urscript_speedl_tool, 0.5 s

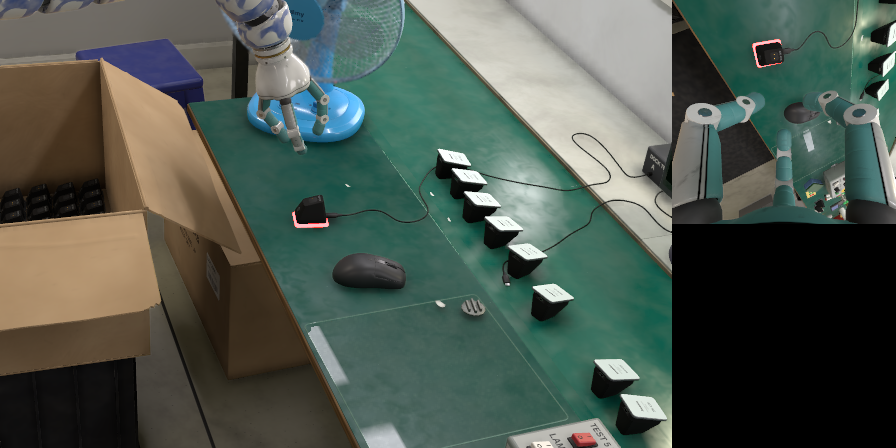R 8 901 1597, 32 95 3, 84 -27 -48, 46, tips 0 -31 147, 27 15 147, -27 15 147. Camera 1088, 4 56 83, 100 -7 0

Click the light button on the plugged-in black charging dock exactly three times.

speedl(in_tool([0.053, -0.015, 0.039, -0.08, 0.05, -0.89]), a=5)
rq_move(172)
set_thumb([0.000, 0.000, 0.000])
set_index([0.000, 0.000, 0.000])
set_middle([0.000, 0.000, 0.000])
